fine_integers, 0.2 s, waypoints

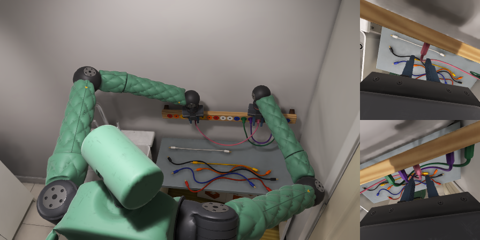R 853 -363 286, -3 0 -100, -5 -100 0, 28. L 828 -22 289, 18 3 -98, 19 -98 1, 28. Camera -262 -316 1534, 64 22 -73, 21 -97 -11
85300,-36262,28620,31379,-778,-485,2796,82837,-2247,28858,-31056,-2959,-2845,2782

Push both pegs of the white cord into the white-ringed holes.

85104,-36305,28820,31360,-756,-467,2796,81341,-1962,29058,-30921,-3789,-2906,2782
